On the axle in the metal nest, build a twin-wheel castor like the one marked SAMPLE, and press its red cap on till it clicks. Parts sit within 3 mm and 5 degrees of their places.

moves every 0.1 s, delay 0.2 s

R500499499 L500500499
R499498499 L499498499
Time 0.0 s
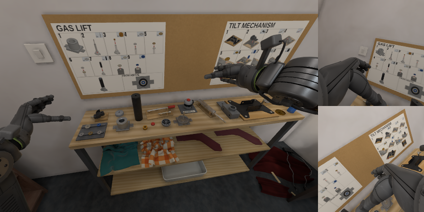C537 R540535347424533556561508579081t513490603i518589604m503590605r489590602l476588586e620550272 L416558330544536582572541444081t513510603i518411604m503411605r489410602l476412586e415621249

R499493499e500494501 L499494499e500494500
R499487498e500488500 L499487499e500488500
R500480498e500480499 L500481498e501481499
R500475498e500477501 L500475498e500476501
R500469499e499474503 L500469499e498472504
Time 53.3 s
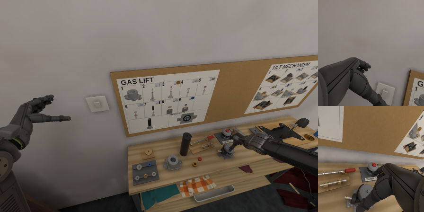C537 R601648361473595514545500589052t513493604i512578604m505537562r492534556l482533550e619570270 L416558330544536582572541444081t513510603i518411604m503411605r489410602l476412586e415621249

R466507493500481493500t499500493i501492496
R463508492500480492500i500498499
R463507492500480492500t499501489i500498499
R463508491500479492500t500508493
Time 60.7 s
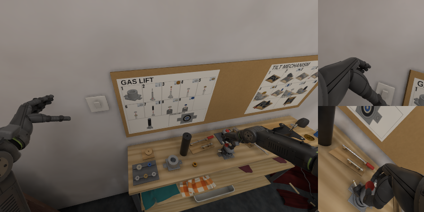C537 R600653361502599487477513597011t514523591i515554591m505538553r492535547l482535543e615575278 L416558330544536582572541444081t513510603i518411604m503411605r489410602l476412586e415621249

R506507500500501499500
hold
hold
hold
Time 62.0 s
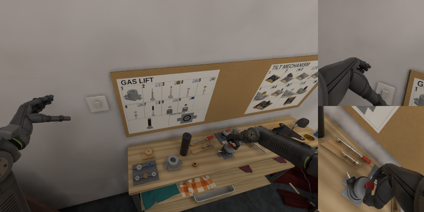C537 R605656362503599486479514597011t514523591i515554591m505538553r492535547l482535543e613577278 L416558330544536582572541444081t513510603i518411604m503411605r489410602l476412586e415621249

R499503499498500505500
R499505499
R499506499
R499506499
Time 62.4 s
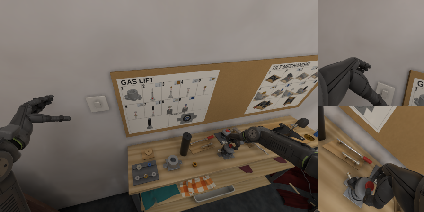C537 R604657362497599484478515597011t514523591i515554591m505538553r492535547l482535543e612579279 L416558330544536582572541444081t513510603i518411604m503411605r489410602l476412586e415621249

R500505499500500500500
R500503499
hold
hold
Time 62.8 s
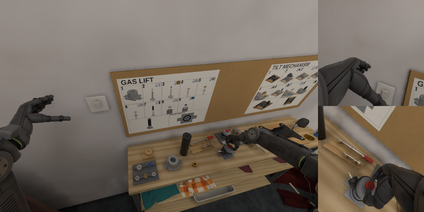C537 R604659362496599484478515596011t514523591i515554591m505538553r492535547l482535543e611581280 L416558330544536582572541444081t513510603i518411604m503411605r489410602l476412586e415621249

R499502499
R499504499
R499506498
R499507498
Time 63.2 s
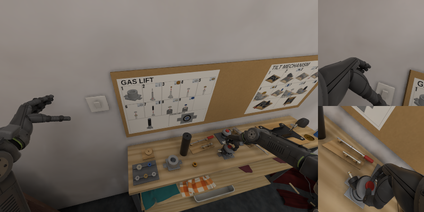C537 R604660362496599484478515596011t514523591i515554591m505538553r492535547l482535543e611581280 L416558330544536582572541444081t513510603i518411604m503411605r489410602l476412586e415621249

R499507499
hold
R500504499
R500500498
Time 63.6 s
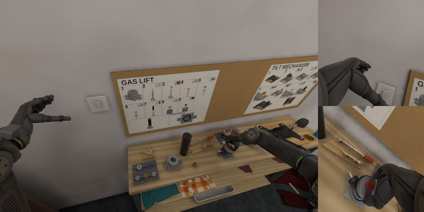C537 R605660363496599484478515597011t514523590i515554591m505538553r492535547l482535543e611582281 L416558331544536582572541444081t513510603i518411604m503411605r489410602l476412586e415621250

R500498498
R499495499
hold
R499495498
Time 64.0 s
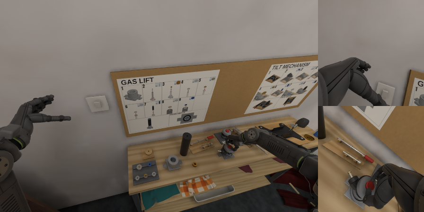C537 R604660362496599484478515596011t514523591i515554591m505538553r492535547l482535543e611582280 L416558331544536582572541444081t513510603i518411604m503411605r489410602l476412586e415621249

Rt501510496i501492497r500501499
hold
R500498499
hold
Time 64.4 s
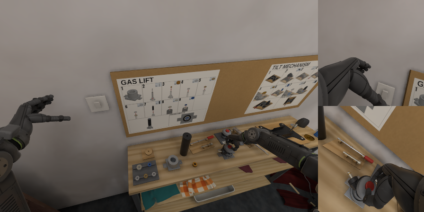C537 R604659362496599484478515596010t514523591i515553591m505538553r492536547l482535543e611581280 L416558330544536582572541444081t513510603i518411604m503411605r489410602l476412586e415621249

hold
R499498499
hold
hold
R499497499
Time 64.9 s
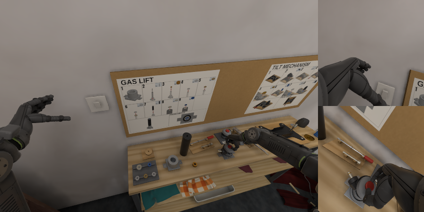C537 R604659362496599484478515596010t514523591i515554592m505538553r492536547l482535543e611581280 L416558330544536582572541444081t513510603i518411604m503411605r489410602l476412586e415621249

hold
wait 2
R499501499
R499502499
R499502498
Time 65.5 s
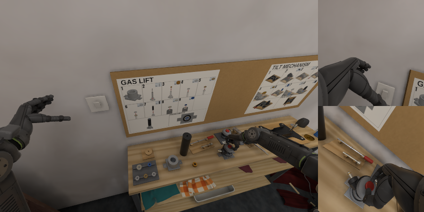C537 R604658362496599484478515596010t514523591i515554592m505538553r492536547l482535543e612580280 L416558330544536582572541444081t513510603i518411604m503411605r489410602l476412586e415621249

hold
hold
R499499499
hold
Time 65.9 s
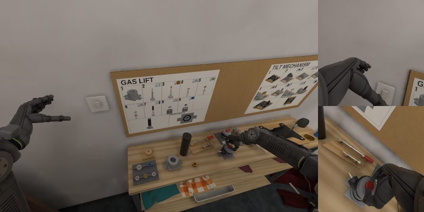C537 R604659362496599484478515596010t514523591i515554592m505538553r492536547l482535543e611581280 L416558330544536582572541444081t513510603i518411604m503411605r489410602l476412586e415621249

hold
hold
Re498507498
Re496514496
Re494519494
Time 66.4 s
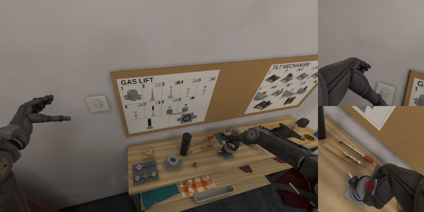C537 R604659362496599484478515596010t514523591i515554592m505538553r492536547l482535543e611581280 L416558330544536582572541444081t513510603i518411604m503411605r489410602l476412586e415621249

Re492522493
Re491523494
Rt501507497i501494498e490522495
Rt500502499i500499499
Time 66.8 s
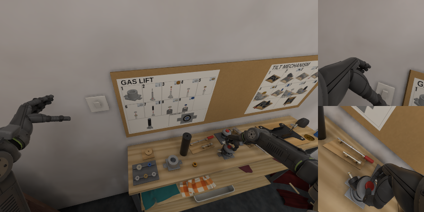C537 R604659362496599484478515596010t514523591i515554592m505538553r492536547l482535543e610587278 L416558330544536582572541444081t513510603i518411604m503411605r489410602l476412586e415621249

R499497499t500499500i500501500
R499491499t500498500i500502500
R500485498502500501500t500497500i500502500
R501479495507500502500t499496500i499505500m500499502r500500501l500500501
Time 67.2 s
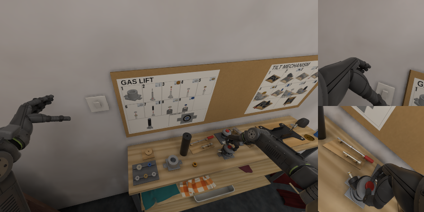C537 R604659362496599483478515596012t514523591i515555592m505538553r492536547l482535543e608592276 L416558330544536582572541444081t513510603i518411604m503411605r489410602l476412586e415621249

R504475489512501504500t499491500i499510500m500499505r500499503
R508475480517501505500t498488501i498514501r500498506l501498504
R512478471519501507500t499486506i499515506m500500505r500499504l500499503e521482452
R514485465521500508500m500500505l501498503e513494445
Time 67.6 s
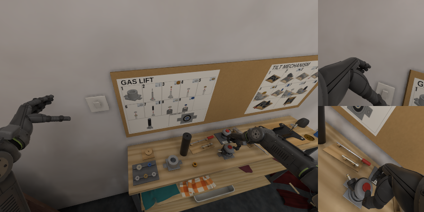C537 R605653361494599491478508597019t514518591i514560592m505537555r492536548l481535544e612588271 L416558330544536582572541444081t513510603i518411604m503411605r489410602l476412586e415621249

R517491462522501508500r500500502l501499502e500515440
R520497461522502507500t500498501l501499502
R521500461521502506500m500500501
R519502464519502506500r500500502l500500501
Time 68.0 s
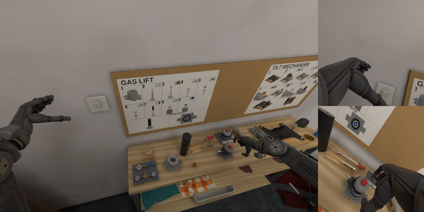C537 R610647350484597519480478595040t513504597i513575598m505537561r492534553l483532548e616588247 L416558330544536582572541444081t513510603i518411604m503411605r489410602l476412586e415621249

R515502469516501505500
R510502477512501504500
R506502484509501502500l500500501
hold
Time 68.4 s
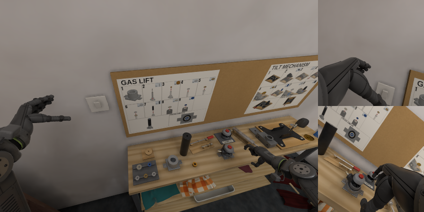C537 R616647340479590538483459590040t513503597i513575598m505537562r492534555l482532549e607600236 L416558331544536582572541444081t513510603i518411604m503411605r489410602l476412586e415621249

hold
hold
hold
hold
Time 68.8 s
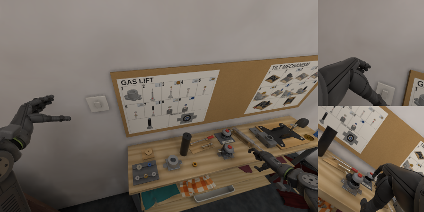C537 R617648336478587545485452586040t513503597i513575598m505537562r492534555l482532550e602605232 L416558331544536582572541444081t513510603i518411604m503411605r489410602l476412586e415621249

hold
R500500499
hold
hold
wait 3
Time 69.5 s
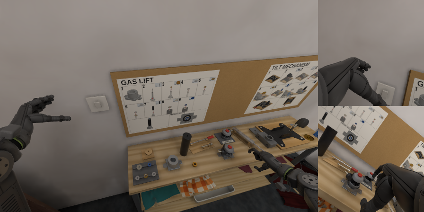C537 R617648336478587545485452586040t513503597i513575598m505537562r492534555l482532550e602605232 L416558331544536582572541444081t513510603i518411604m503411605r489410602l476412586e415621249

hold
hold
hold
hold
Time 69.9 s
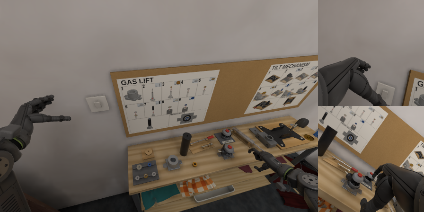C537 R617648336478587545485452586040t513503597i513575598m505537562r492534555l482532550e602605232 L416558331544536582572541444081t513510603i518411604m503411605r489410602l476412586e415621249

hold
hold
hold
hold
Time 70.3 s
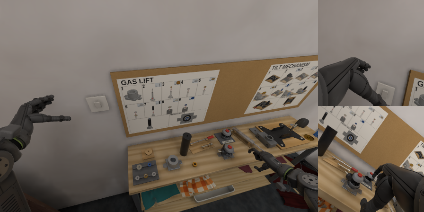C537 R617648336478587545485452586040t513503597i513575598m505537562r492534555l482532550e602605232 L416558331544536582572541444081t513510603i518411604m503411605r489410602l476412586e415621249

done
